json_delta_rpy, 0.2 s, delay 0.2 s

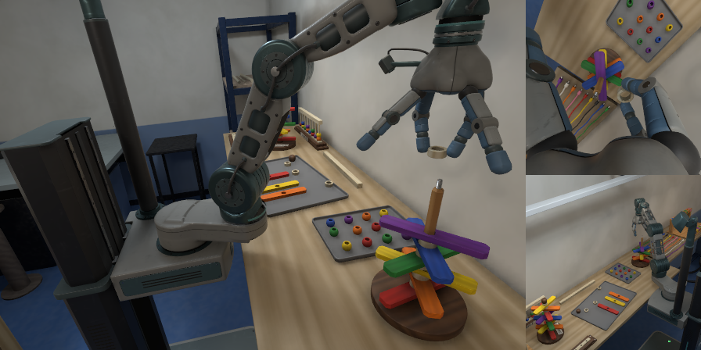R 541 -249 319, 0 0 -100, 99 -12 0, 139, tips 0 -126 136, 32 0 163, 0 32 163, -126 0 136. Base. Camera 177 -643 498, 14 90 -42, 98 -19 -8

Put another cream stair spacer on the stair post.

{"arm": {"position": {"x": 0.6, "y": -17.8, "z": -2.7}, "grip": 0.85}}
